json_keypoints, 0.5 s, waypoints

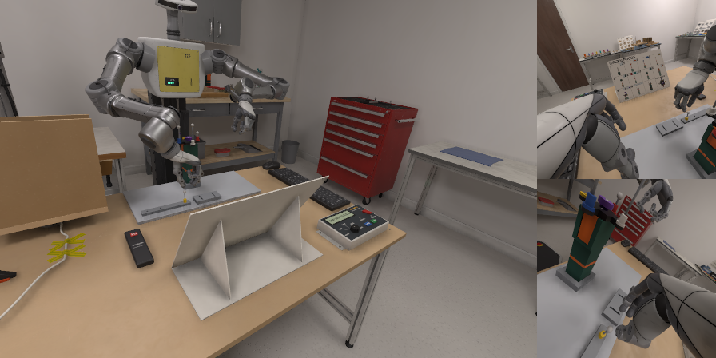R 718 -199 106, -1 2 -100, -9 100 2, 22, tips 15 32 134, 26 70 135, 7 70 135, -11 43 71. L 596 80 245, 0 -40 -91, -100 0 0, 20, tips 15 -25 122, 17 -76 124, 7 -47 80, -11 -43 71. Base. Camera 1585 -526 557, -70 58 -42, 60 80 10
{"right": {"points": [718.8, -201.2, 226.2, 719.9, -220.0, 105.9, 716.3, -178.5, 106.6], "thumb": [15.5, 31.9, 134.4], "index": [25.6, 69.7, 135.5], "middle": [7.0, 69.8, 135.2], "ring": [-10.6, 43.1, 70.9]}, "left": {"points": [596.1, 128.1, 354.7, 576.3, 79.5, 244.9, 616.6, 79.6, 245.0], "thumb": [15.5, -24.9, 122.1], "index": [17.1, -76.0, 123.7], "middle": [6.6, -46.8, 80.2], "ring": [-10.5, -43.5, 71.1]}, "base": [0.0, 0.0, 0.000]}

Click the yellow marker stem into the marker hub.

{"right": {"points": [738.0, -209.3, 195.7, 741.6, -230.0, 75.8, 734.4, -189.1, 75.7], "thumb": [15.3, 32.0, 134.4], "index": [25.5, 69.9, 135.2], "middle": [7.1, 70.5, 135.3], "ring": [-10.6, 43.0, 70.9]}, "left": {"points": [596.3, 129.1, 354.4, 576.3, 80.5, 244.7, 616.8, 80.6, 244.7], "thumb": [15.7, -24.3, 121.9], "index": [17.3, -76.6, 122.8], "middle": [6.6, -46.9, 79.5], "ring": [-10.5, -43.6, 70.7]}, "base": [0.0, 0.1, 0.000]}
